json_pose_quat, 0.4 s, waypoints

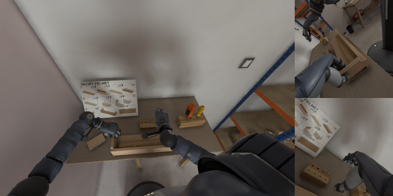R 436 -241 1013, 40 -15 -90, 85 -31 43, 81, tips 15 -2 124, 21 94 126, 4 95 125, -12 95 122, -27 92 108. L 480 43 925, -3 -1 -100, 42 91 -2, 10, tips 15 -33 124, 21 -58 125, 4 -57 126, -13 -56 121, -28 -54 109. Base. Camera 122 -33 1604, 63 -28 -72, -41 -91 0
{"right": {"position": [0.436, -0.241, 1.013], "rotation": [0.179, 0.799, 0.560, 0.126], "gripper": 0.081, "thumb": [0.015, -0.002, 0.124], "index": [0.021, 0.094, 0.126], "middle": [0.004, 0.095, 0.125], "ring": [-0.012, 0.095, 0.122], "little": [-0.027, 0.092, 0.108]}, "left": {"position": [0.480, 0.043, 0.925], "rotation": [0.015, -0.217, -0.976, 0.007], "gripper": 0.010, "thumb": [0.015, -0.033, 0.124], "index": [0.021, -0.058, 0.125], "middle": [0.004, -0.057, 0.126], "ring": [-0.013, -0.056, 0.121], "little": [-0.028, -0.054, 0.109]}, "base": [0.000, 0.000, 0.000]}

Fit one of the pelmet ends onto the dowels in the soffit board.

{"right": {"position": [0.437, -0.240, 1.013], "rotation": [0.180, 0.799, 0.559, 0.124], "gripper": 0.082, "middle": [0.004, 0.094, 0.125], "ring": [-0.012, 0.096, 0.122], "little": [-0.027, 0.096, 0.107]}, "left": {"position": [0.480, 0.043, 0.934], "rotation": [0.016, -0.217, -0.976, 0.004], "gripper": 0.000, "thumb": [0.015, -0.050, 0.118], "index": [0.020, -0.048, 0.122], "middle": [0.005, -0.054, 0.124], "ring": [-0.012, -0.053, 0.121]}, "base": [0.000, 0.000, 0.001]}
